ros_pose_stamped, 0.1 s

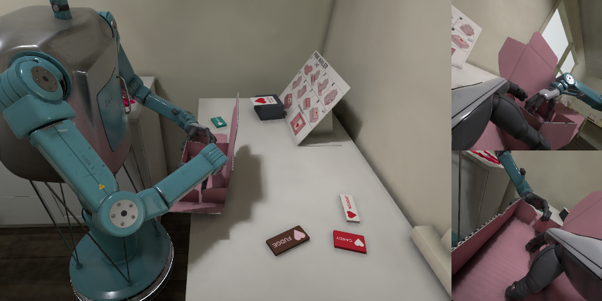R 411 -67 768, -14 4 -99, 22 97 0, 86, tips 15 -3 124, 21 97 125, 4 98 124. L 377 70 814, -20 -97 -16, -93 24 -27, 91, tips 17 9 124, 21 -97 126, 8 -98 126. Base. Camera 418 -767 1446, 6 79 -61, 100 -6 2
right_pose: {position: {x: 0.4111, y: -0.0668, z: 0.7680}, orientation: {x: -0.112, y: -0.991, z: -0.010, w: 0.073}}
right_gripper: {position: 0.0855}
right_thumb: {thumb_x: 0.0155, thumb_y: -0.0032, thumb_z: 0.1245}
right_index: {index_x: 0.0210, index_y: 0.0965, index_z: 0.1254}
right_middle: {middle_x: 0.0036, middle_y: 0.0982, middle_z: 0.1240}
left_pose: {position: {x: 0.3768, y: 0.0704, z: 0.8142}, orientation: {x: 0.396, y: -0.651, z: 0.473, w: 0.442}}
left_gripper: {position: 0.0914}
left_thumb: {thumb_x: 0.0166, thumb_y: 0.0088, thumb_z: 0.1240}
left_index: {index_x: 0.0213, index_y: -0.0975, index_z: 0.1259}
left_middle: {middle_x: 0.0084, middle_y: -0.0977, middle_z: 0.1256}
base: {forward: 0.0000, left: 0.0000, turn_left: 0.000}

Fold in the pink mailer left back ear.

right_pose: {position: {x: 0.4075, y: -0.0683, z: 0.7588}, orientation: {x: -0.109, y: -0.994, z: 0.005, w: 0.032}}
right_gripper: {position: 0.0873}
right_index: {index_x: 0.0210, index_y: 0.0958, index_z: 0.1253}
right_middle: {middle_x: 0.0032, middle_y: 0.1018, middle_z: 0.1259}
left_pose: {position: {x: 0.3797, y: 0.0712, z: 0.8079}, orientation: {x: 0.403, y: -0.647, z: 0.469, w: 0.447}}
left_gripper: {position: 0.0907}
left_thumb: {thumb_x: 0.0151, thumb_y: 0.0074, thumb_z: 0.1241}
left_index: {index_x: 0.0212, index_y: -0.0972, index_z: 0.1256}
left_middle: {middle_x: 0.0043, middle_y: -0.0986, middle_z: 0.1248}
base: {forward: -0.0001, left: 0.0000, turn_left: 0.000}
